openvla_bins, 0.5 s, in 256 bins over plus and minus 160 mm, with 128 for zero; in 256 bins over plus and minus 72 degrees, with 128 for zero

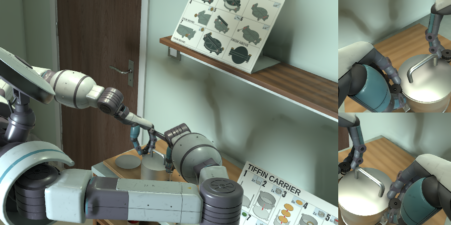R 7 208 1930, -29 79 55, 47 -38 80, 20, tips 18 38 153, 34 77 155, 9 80 154. L -104 151 2023, 7 96 25, -86 19 -48, 18, tips 28 -40 153, 33 -82 155, 7 -76 152. Base. Camera 2075, 7 -88 -47

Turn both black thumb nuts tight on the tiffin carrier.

130 128 127 128 128 128 5 131 140 125 127 121 126 128 123 127 129 128 129 128 130 129 3 126 109 121 128 139 125 128 134 126 128 128 128
